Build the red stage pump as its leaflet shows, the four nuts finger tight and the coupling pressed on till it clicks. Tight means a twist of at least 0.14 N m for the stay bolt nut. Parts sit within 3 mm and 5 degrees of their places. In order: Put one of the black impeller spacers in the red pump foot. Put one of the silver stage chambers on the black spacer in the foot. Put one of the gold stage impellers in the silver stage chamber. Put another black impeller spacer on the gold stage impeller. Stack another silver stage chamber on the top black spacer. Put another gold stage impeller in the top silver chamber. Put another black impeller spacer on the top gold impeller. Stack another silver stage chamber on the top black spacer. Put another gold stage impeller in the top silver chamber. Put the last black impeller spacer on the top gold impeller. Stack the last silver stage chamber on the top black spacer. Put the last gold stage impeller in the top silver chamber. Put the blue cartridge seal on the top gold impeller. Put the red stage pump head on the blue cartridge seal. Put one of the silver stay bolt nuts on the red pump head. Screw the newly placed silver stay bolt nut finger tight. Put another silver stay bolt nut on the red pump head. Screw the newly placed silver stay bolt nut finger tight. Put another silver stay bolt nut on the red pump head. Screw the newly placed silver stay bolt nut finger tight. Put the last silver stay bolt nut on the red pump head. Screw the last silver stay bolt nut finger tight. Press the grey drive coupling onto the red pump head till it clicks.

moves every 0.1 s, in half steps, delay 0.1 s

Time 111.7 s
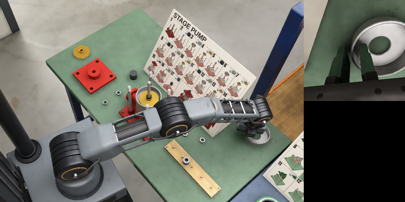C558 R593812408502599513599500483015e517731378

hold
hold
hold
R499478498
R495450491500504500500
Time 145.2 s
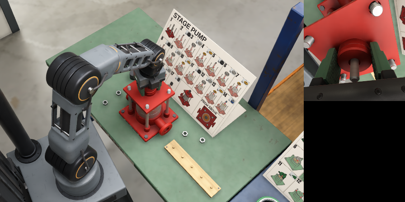C558 R501770428499600501590500543050e456674371

hold
hold
hold
hold
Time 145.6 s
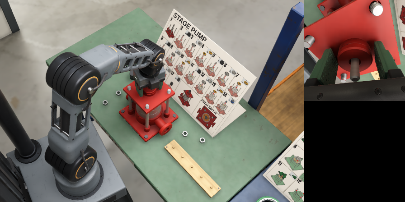C558 R501770428499600501590500543062e456674371

hold
hold
R500480500
R503458497500496500467
R518434487502482499500
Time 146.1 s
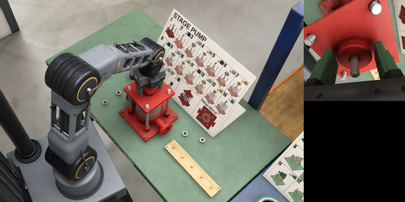C558 R501767428499600501590500543062e456674370

R539426477499466498500
R569452464499442498500
R591492453499418498500
R594526450500408500500
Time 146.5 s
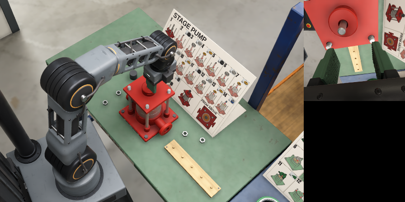C558 R512755422500600501570500571051e454673366

R584548456499408498500
R574568463499408498500
R568582465499406498500
R563590466499406498500
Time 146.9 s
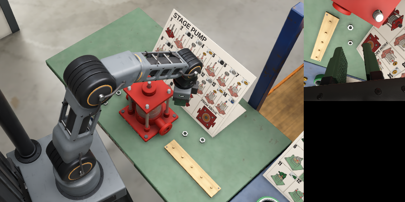C558 R529767413499600500508500600029e466676370

R559596467500406497500
R556602470500406497500
R555606471499408498500
R553608473499408498500
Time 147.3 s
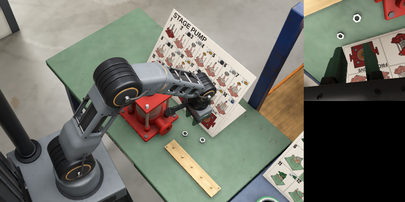C558 R542788406499600500441499581029e481683375

R549604474500412497500
R538582480500430497500
R525558486499450498500
R512530492499474498500
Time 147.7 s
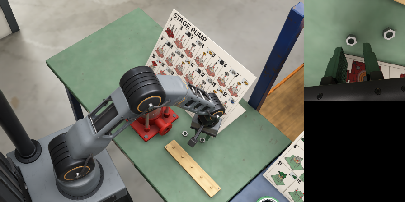C558 R552807401499600499406500535029e496695377

R503510497
hold
hold
R497514500500506500500
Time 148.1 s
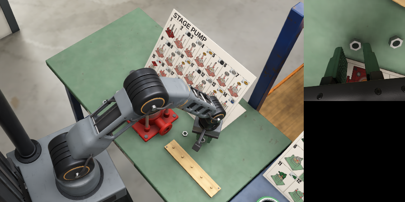C558 R552810400500600499404500528029e498698378

R495526497500512500500
R496530495500510500500
R499526498
R500516500
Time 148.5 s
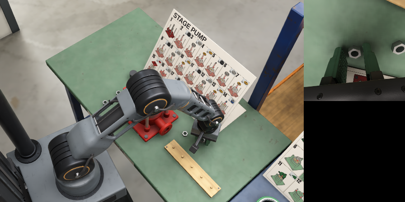C558 R552815400500600499406500533029e500700378

R500506500
hold
R500500500500500500471
hold
hold
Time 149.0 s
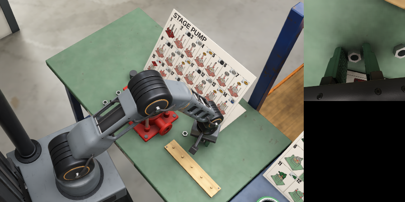C558 R552816400500600499406500534029e501701379

hold
hold
hold
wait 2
R498480501500494500500
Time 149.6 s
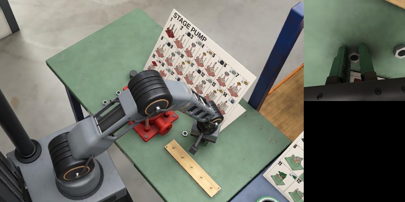C558 R552816400500600499406500534018e501701379

R493458504500484500500
R481440514500458500500
R468430525500432500500
R464424529500420500500
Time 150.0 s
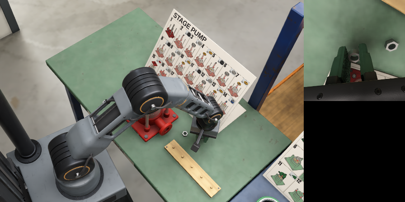C558 R550808401500600499402500518018e496696378

R463424527498418501500
R463426527498418501500
R464424529500416500500
R464424529500416500500
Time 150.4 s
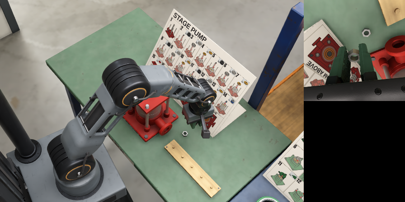C558 R542792408501600499409500458018e484686377

R464426529498416501500
R462428530498416501500
R461428531500418500500
R461432531500418500500
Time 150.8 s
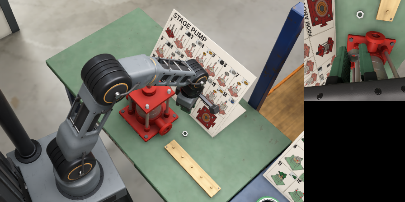C558 R534775414501600499453500412018e473680374

R459438532500416500500
R453452538500416500500
R450470540498420501500
R461496531498432501500
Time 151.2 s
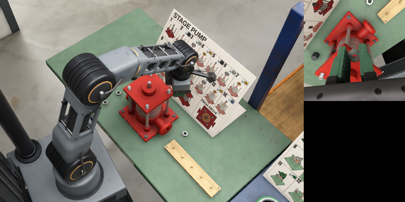C558 R524762421502600500514500401018e464676372

R477514520501450502500
R489514509501474502500
R497506503500492500500
R500500500
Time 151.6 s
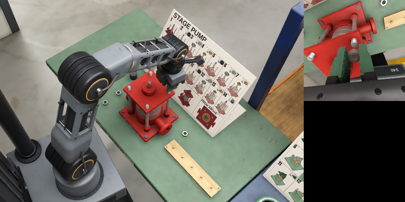C558 R518762426501600500550500414018e462676373

hold
R502502499
R502514499
R502526499
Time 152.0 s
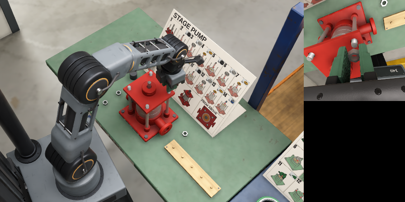C558 R518763426501600500551500414018e462676373

R503526500
R501520502
R500516500
R500514500
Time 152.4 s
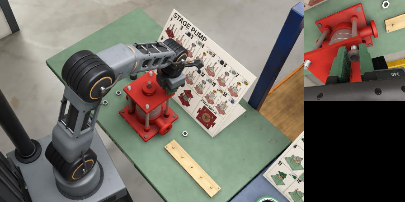C558 R519768426501600500551500414018e464677374

R500510500
hold
hold
R499504498500546500500
R499504498501592502500
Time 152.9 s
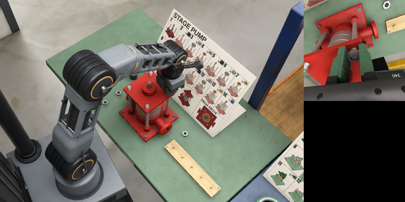C558 R519769426501600500551500414018e465677375

R500504500501608502500
R500504500501610502500
R500504500501610502500
R500502500501612502500
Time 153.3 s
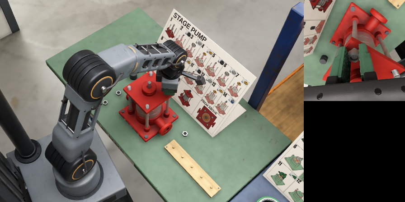C558 R519769426501600500479500402018e465677375

R500502500501612502500
R501502502501612502500
R501502502501610502500
R501502502501610502500
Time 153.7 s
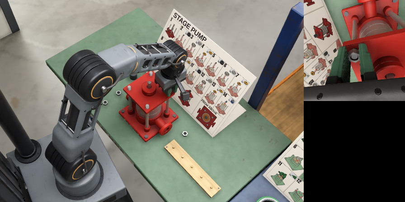C558 R519770426501600499413500450018e465677375

R501502502501612502500
R501502502501612502500
R501502502501610502500
R501502502501610502500
